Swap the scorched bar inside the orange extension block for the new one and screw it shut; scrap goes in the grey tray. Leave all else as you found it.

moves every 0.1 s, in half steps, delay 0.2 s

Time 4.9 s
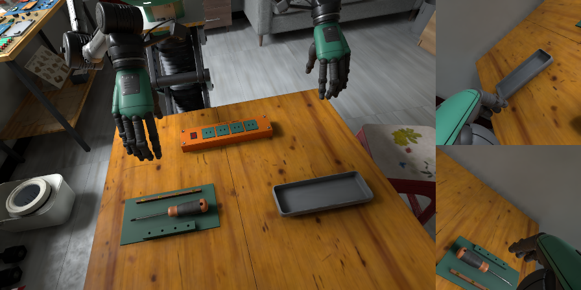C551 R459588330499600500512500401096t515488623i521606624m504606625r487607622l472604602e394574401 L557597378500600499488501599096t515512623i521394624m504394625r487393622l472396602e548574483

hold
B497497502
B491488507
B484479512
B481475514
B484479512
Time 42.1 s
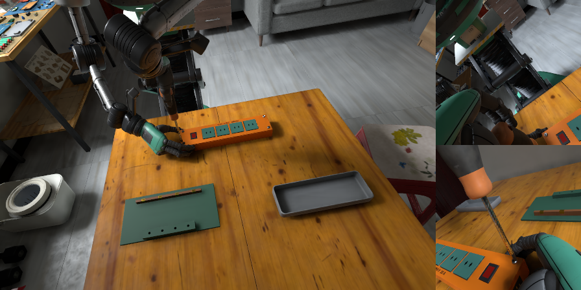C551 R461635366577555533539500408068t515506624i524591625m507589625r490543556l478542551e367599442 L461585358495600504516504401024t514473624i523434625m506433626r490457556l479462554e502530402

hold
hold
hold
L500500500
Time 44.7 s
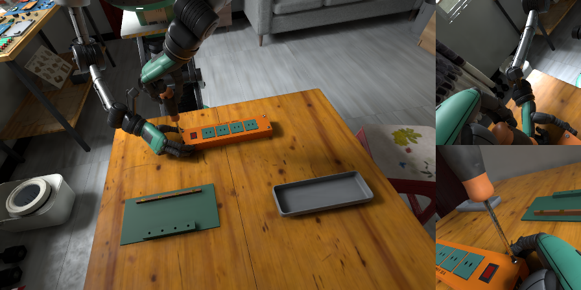C551 R461635366577555533539500408068t515506624i523591625m507589625r490543556l478542551e367599442 L460587359498600497600503502024t514473624i523434625m506433626r490457556l479462554e538526421

L497506501499426502500
L497506501500436500500
L499506504500438500500e490458504
L499506504500436500500e497496501
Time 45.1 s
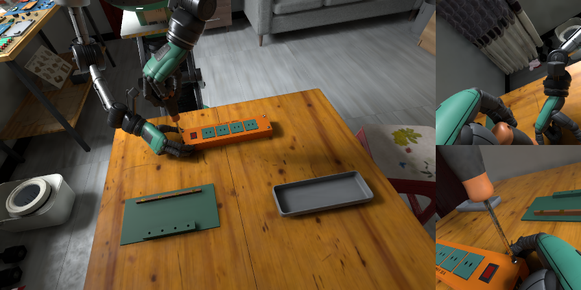C551 R461635366577555533539500408068t515506624i523591625m507589625r490543556l478542551e367599442 L460587359499600495583504556024t514473624i523434625m506433626r490457556l479462554e541513426

L497508501500434500500e502528494
L499508497500430500500e499546487
L499508497501416498500
L499508497501400498500
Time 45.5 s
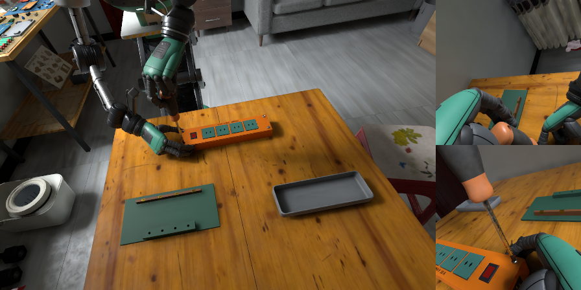C551 R461635366577555533539500408068t515506624i523591625m507589625r490543556l478542551e367599442 L459586359500600495550504586024t514473624i523434625m506433626r490457556l479462554e541515425

L497508497499390497500
L498508495499388497500e419508433
L500508496501388498500e407506435
L501508496501388498500e403504442
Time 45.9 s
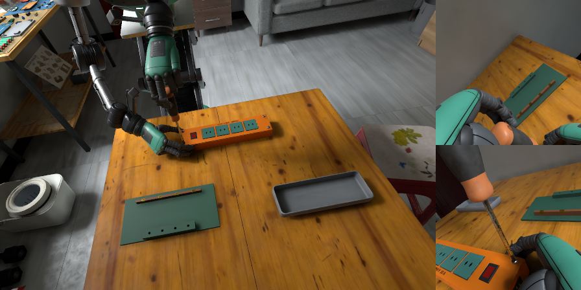C551 R461635366577555533539500408068t515507624i523591625m507589625r490543556l478542551e367599442 L459586358503600496480504598024t514473624i523434625m506433626r490457556l479462554e530518415

L503508497501388496500e403510451
L503508499501388496500e402508459
L503508499501388496500e409510468
L503508499501390496500e415502477
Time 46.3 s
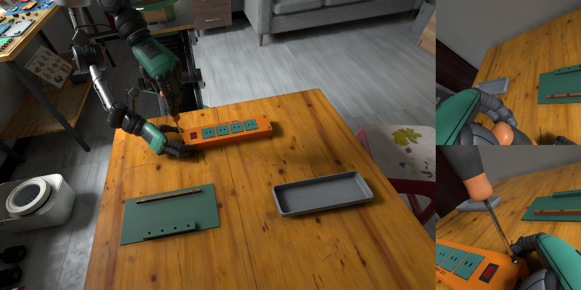C551 R461635366577555533539500408068t515507624i523591625m507589625r490543556l478542551e367599442 L459586357504600500417503556024t514473624i523434625m506433626r490457556l479462554e512519405

L504508500501400498500e424488485
L504506500501414498500e441492492
L502506501501432498500
L502504501500452500500
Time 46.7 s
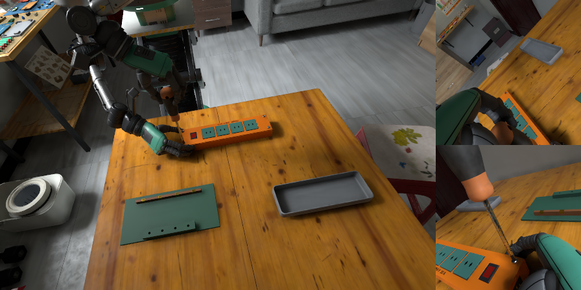C551 R461635366577555533539500408068t515507624i523591625m507589625r490543556l478542551e367599442 L460587357504600504401504484024t514473624i523434625m506433626r490457556l479462554e497518402

L502498501500476500500
L502490501500496500500
L500490500500512500500
L500492500500526500500
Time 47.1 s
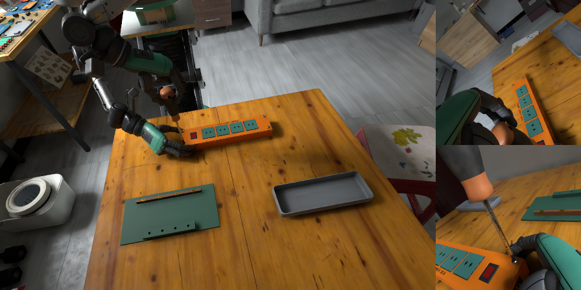C551 R461635366577555533539500408068t515506624i523591625m507589625r490543556l478542551e367599442 L460586357503600504405504470024t514473624i523434625m506433626r490457556l479462554e495520401

L497496501500550500500
L497498501500572500500
L497500503500594500500
Rt502530497 L497498503500608500500e558458521
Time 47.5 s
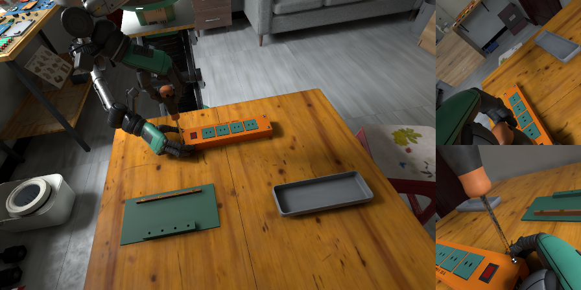C551 R461635366577555533539500408068t515506624i523591625m507589625r490543556l478542551e367599442 L460585357504600503401504510024t514473624i523434625m506433626r490457556l479462554e499516402

L496498505499614502500
L498498506499616502500
L498500506499616502500e588474544
L500498504499616502500
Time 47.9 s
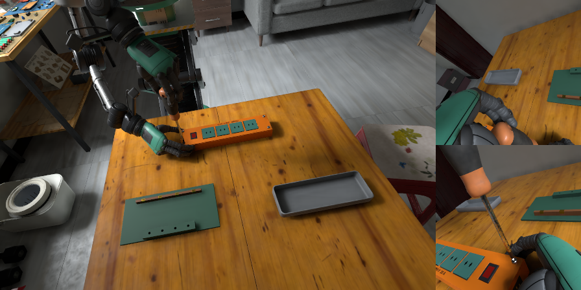C551 R461635366577555533540500408068t515506625i523591625m507589625r490543556l478542551e367599442 L459585357505600499439504579024t514473624i523434625m506433626r490457556l479462554e513509408

L500498506501616503500
L502500505501614503500e588506561
L503500503499606502500
L503498503499598502500e552496549
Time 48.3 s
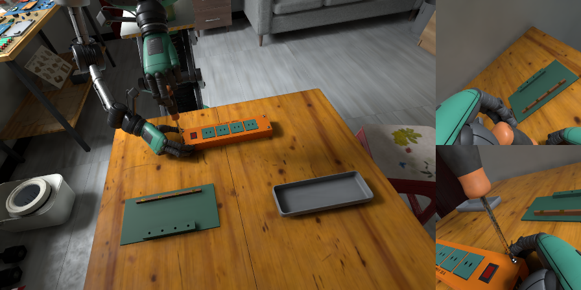C551 R461635366577555533540500408068t515506625i523591625m507589625r490543556l478542551e367599442 L459585358503600497505503600024t514473624i523434625m506433626r490457556l479462554e531507419

L503500503501588503500
L504496500500576504500
L503496497500566504500
L504498495501560503500e518546503
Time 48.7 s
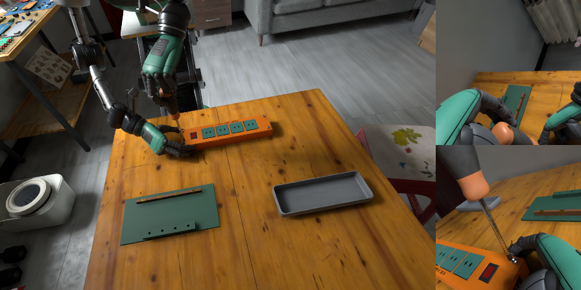C551 R461635366577555533540500408068t515506625i524591625m507589625r490543556l478542551e367599442 L459585359501600495564503577024t514473624i523434625m506433626r490457556l479462554e539507426

L503498497501564503500
L504500500501572503500
L504500500499576502500
L503500499499588502500
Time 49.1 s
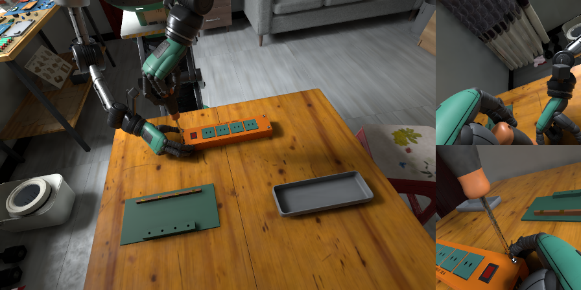C551 R461635366577555533540500408068t515506625i524591625m507589625r490543556l478542551e367599442 L460585359498600496594504535024t514473624i523434625m506433626r490457556l479462554e542518426

L503498499499604502500e452544449
L503498499501614503500
L503498497500618500500e408520429
L501500496500616500500
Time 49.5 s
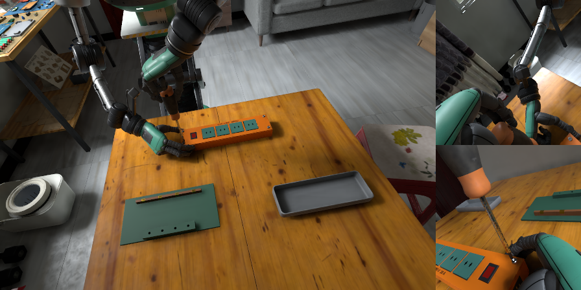C551 R461635366577555533540500408068t515506625i524591625m507589625r490543556l478542551e367599442 L461585359495600498596504474024t514473624i523434625m506433626r490457556l479462554e534527417

L501498496500612500500e386504440
L501500498501600498500
L501498498499586497500
L501500498499566497500
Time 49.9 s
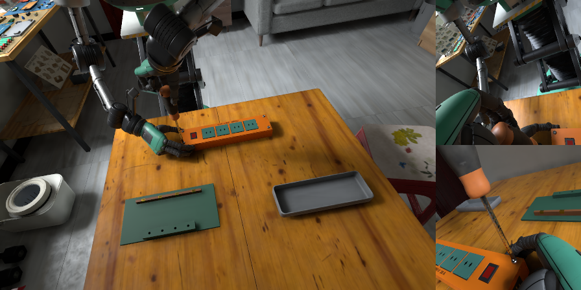C551 R461635366577555533540500408068t515506625i524591625m507588625r490543556l478542551e367599442 L461585358494600502551505414024t514473624i523434625m506433626r490457556l479462554e513529405

L501498496500548496500
L501498498500530496500e467490491
hold
hold
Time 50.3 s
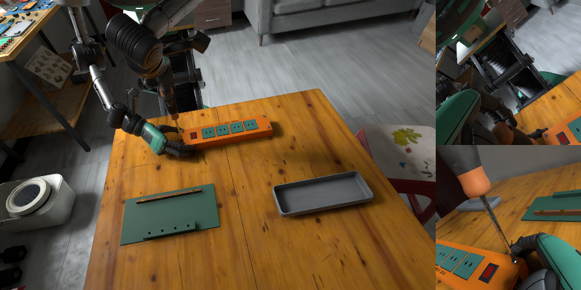C551 R461635366577555533540500408068t516506625i524591625m507589625r490543556l478542551e367599442 L461585358496600504516505401024t514473624i523434625m506433626r490457556l479462554e502529402

hold
hold
L500502500
L500504500
L500506500
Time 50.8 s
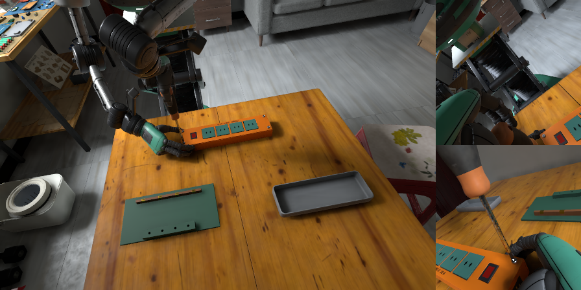C551 R461635366577555533540500408068t516506625i524591625m507589625r490543556l478542551e367599442 L461585358497600504515504401024t514473624i523434625m506433626r490457556l479462554e502529402

L500508500
L500508500
L502506501
hold
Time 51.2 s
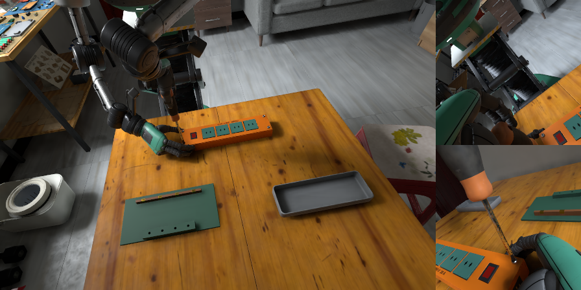C551 R461635366577555533540500408068t515506625i524591625m507589625r490543556l478542551e367599442 L461586358496600504515504401024t514473624i523434625m506433626r490457556l479462554e502529402

hold
L500504500
hold
L500504500500492500500
L500504500500480500500
L501504503500464500500
